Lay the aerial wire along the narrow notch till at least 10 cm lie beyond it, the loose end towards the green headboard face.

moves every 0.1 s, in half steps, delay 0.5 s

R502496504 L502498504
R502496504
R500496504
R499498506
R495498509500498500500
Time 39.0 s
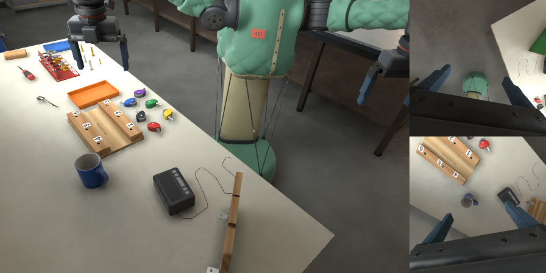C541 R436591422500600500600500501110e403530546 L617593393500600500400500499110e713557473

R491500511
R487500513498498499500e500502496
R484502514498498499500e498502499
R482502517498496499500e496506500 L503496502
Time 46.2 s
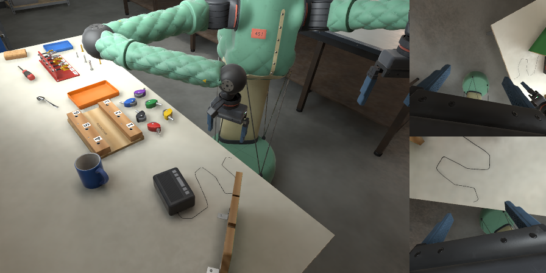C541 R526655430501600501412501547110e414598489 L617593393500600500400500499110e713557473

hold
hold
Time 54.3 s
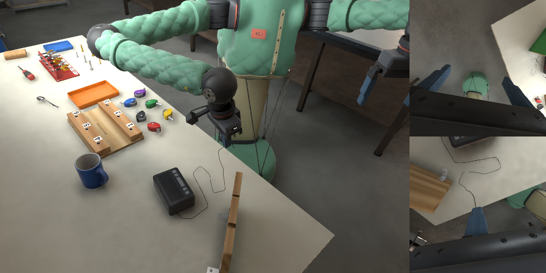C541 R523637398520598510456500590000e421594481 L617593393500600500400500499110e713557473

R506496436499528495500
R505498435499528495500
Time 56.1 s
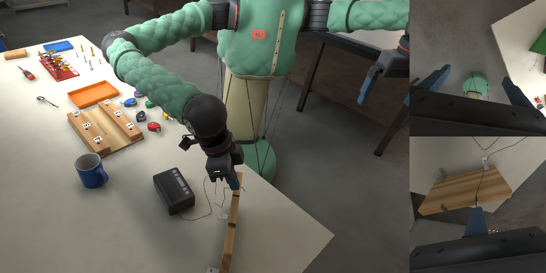C541 R525633356538592492519500598000e436594468 L617593393500600500400500499110e713557474

R505522503
R513514501
R520502498
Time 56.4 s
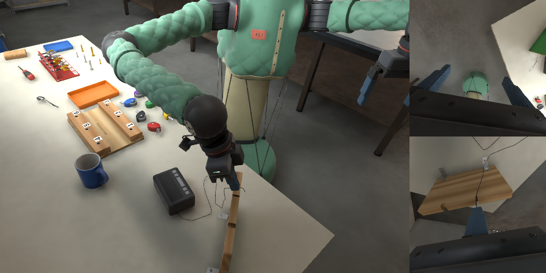C541 R525633356538592492519500598000e436594468 L617593393500600500400500499110e713557474

R524496498
R523496497
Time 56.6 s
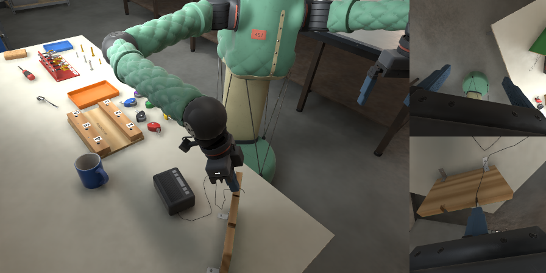C541 R525635356538592492519500598000e436595468 L617593393500600500400500499110e713557474

R523500497499500502500
R522504499500500504500
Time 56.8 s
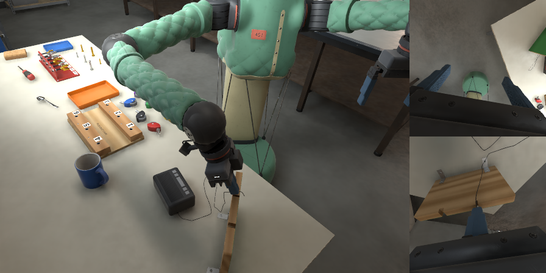C541 R525638356538592493520500598000e436597468 L617593393500600500400500499110e713557474

R519510500501500510500e537492474
R517516499502500515500e544492470
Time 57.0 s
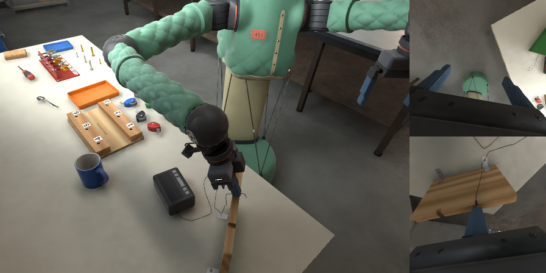C541 R527639356538592493520500598000e437597467 L617593393500600500400500499110e713557474

R517518499503500518500e549494469
R516524500505500519500
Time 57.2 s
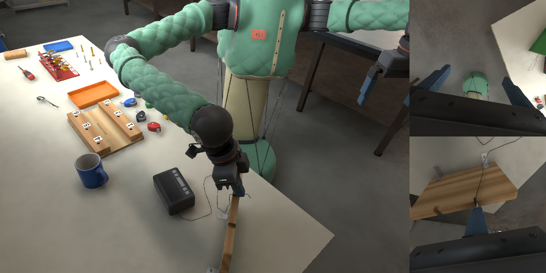C541 R529638355538592493520500598000e439598466 L617593393500600500400500499110e713557474

R512516500504500516500
R511512502503500514500
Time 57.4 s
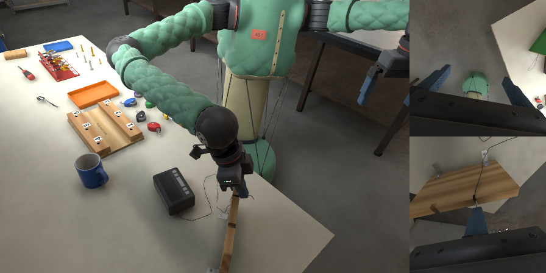C541 R532639355537593492520500598000e440598465 L617593393500600500400500499110e713557474

R504504500
hold
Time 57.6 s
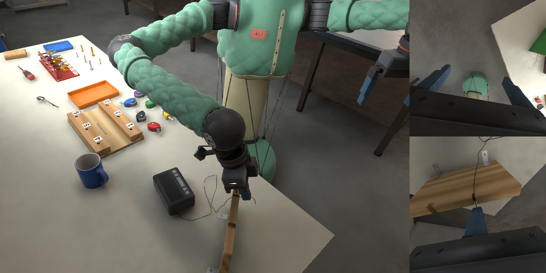C541 R533641354532594493520500598000e443595463 L617593393500600500400500499110e713557474

hold
hold
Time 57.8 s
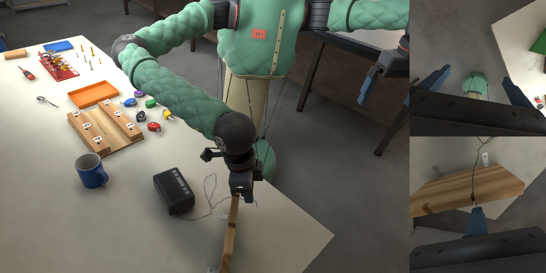C541 R535644354526596495520500598000e446594461 L617593393500600500400500499110e713557474

hold
R503504502500500504500
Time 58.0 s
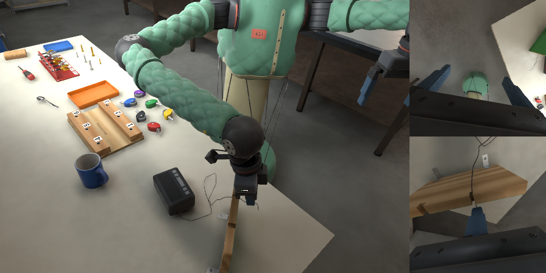C541 R536646354521598496520500598000e449594460 L617593393500600500400500499110e713557474

R509512501501500510500
R514520499504500516500
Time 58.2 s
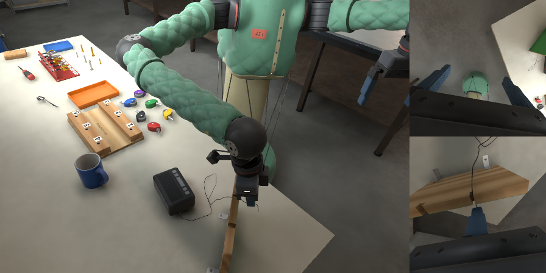C541 R536646354520598496520500598000e450594459 L617593393500600500400500499110e713557474

R517524499504500521500
R519528500503500523500
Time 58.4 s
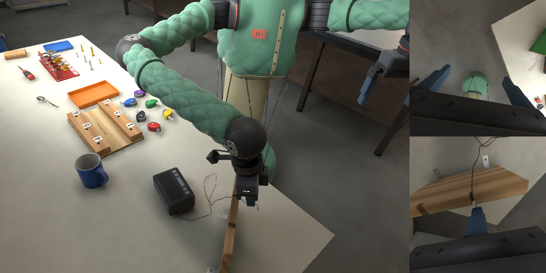C541 R536646354520598496520500598000e450594459 L617593393500600500400500499110e713557474

R516528500503500523500
R516528500505500522500
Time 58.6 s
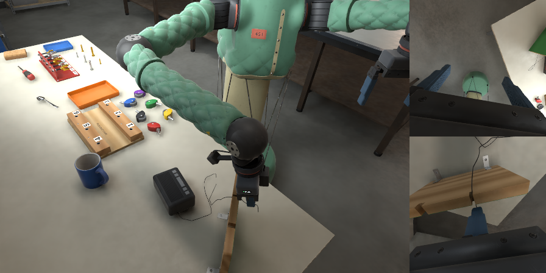C541 R536647354518598496520500598000e450594459 L617593393500600500400500499110e713557474

R517528499505500522500e572506471
R519530500504500524500e577504470
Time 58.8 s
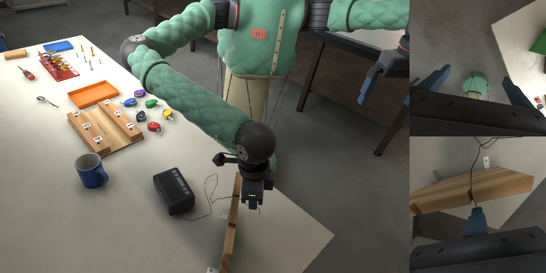C541 R538650353512599498520500598000e453593457 L617593393500600500400500499110e713557474

R519528500504500524500
R517528499504500521500
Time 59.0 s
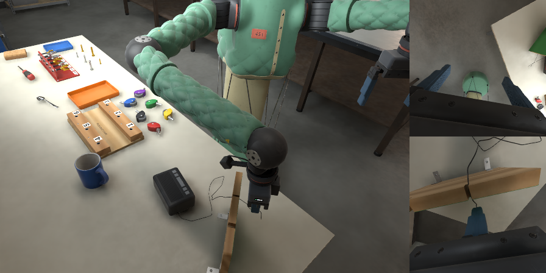C541 R540653353504600499520500598000e458593455 L617593393500600500400500499110e713557474

R515524498504500521500
R514526499503500523500
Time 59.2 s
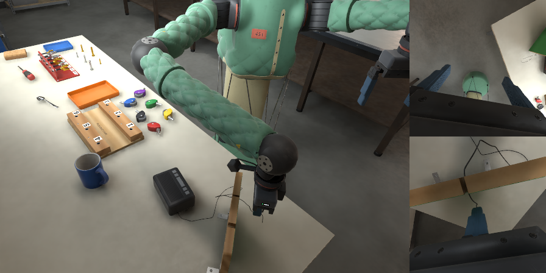C541 R542656353496600501520500598000e463593453 L617593393500600500400500499110e713557474

R516526500503500523500
R513520501503500518500
